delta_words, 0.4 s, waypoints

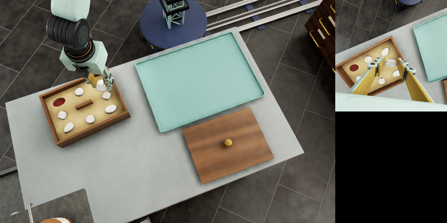R -273 965 455, 1 100 1, 99 -1 -16, 48. Camera 1083, -2 94 33, 100 2 0

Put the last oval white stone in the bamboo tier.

R left 146 near 29 tipnear 1 ccw 26 tipleft 1 close 5
